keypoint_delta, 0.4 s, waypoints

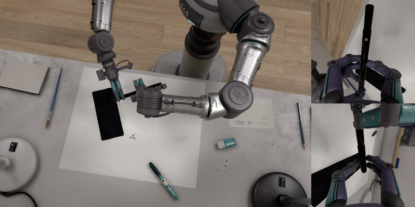R -106 792 286, 30 55 -78, 18 -84 -52, 10, tips 0 -11 96, 8 10 96, -8 10 96. L -46 797 311, -19 84 51, 29 54 -79, 5, tips 0 9 84, 8 -7 85, -8 -7 85. Camera 1624, 0 95 32, 100 0 0

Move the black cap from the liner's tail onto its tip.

R500500500499505503501495497t500497500i500503500m500504500 L500500500498497504501502497t500493496i500507496m500508496
